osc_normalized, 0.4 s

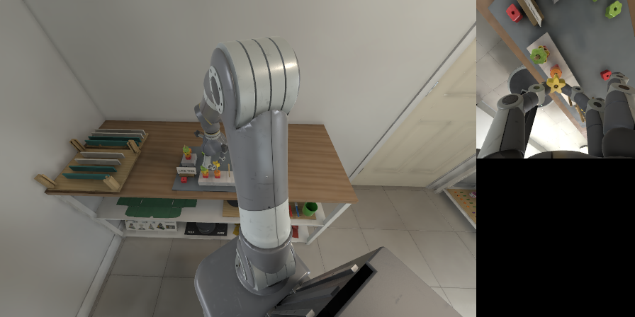R 496 -89 152, 0 0 -100, 32 -95 0, 16, tips 0 -20 176, 30 106 172, 0 19 178, -30 95 176. Base. Head -33 49. Camera 5 114 788, 55 -36 -75, -55 -84 0

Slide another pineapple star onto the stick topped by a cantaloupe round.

[-0.003, 0.002, -0.240, 0.000, 0.000, 0.000, 0.99, 0.000, 0.000, 0.000, 0.000, 0.000, 0.000, 0.000, 0.000, 0.000, 0.000, 0.000, 0.000, 0.000, 0.000, 0.000, 0.000, 0.000]
